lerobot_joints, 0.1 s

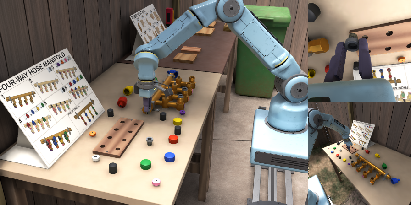R joints -19 39 8 89 -23 61 13, 576 230 87, 1 0 -100, 0 100 0, 23. Torso joints 493. Camera 204 1311 662, 27 -86 -44, -95 -30 0
{"j1.pos": -18.8, "j2.pos": 38.9, "j3.pos": 8.2, "j4.pos": 89.2, "j5.pos": -23.0, "j6.pos": 60.6, "j7.pos": 13.0, "grip.pos": 31, "t1.pos": 493.1}

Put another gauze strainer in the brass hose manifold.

{"j1.pos": -14.7, "j2.pos": 34.0, "j3.pos": 8.4, "j4.pos": 93.6, "j5.pos": -22.5, "j6.pos": 61.3, "j7.pos": 8.9, "grip.pos": 18, "t1.pos": 493.0}
